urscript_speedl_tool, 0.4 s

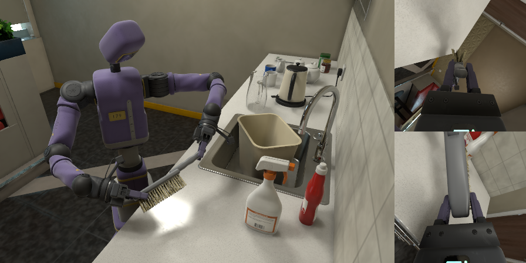R -159 586 579, 96 26 -1, 22 -80 -56, 36. L 11 533 720, -25 51 -82, 22 -80 -56, 22. Camera 701, 0 52 85, 100 0 0

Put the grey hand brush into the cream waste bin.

speedl(in_tool([-0.002, -0.001, 0.000, 0.02, -0.01, -0.01]), a=5) # right
rq_move(1) # right
speedl(in_tool([0.000, 0.000, 0.000, 0.00, 0.00, 0.00]), a=5) # left
rq_move(254) # left
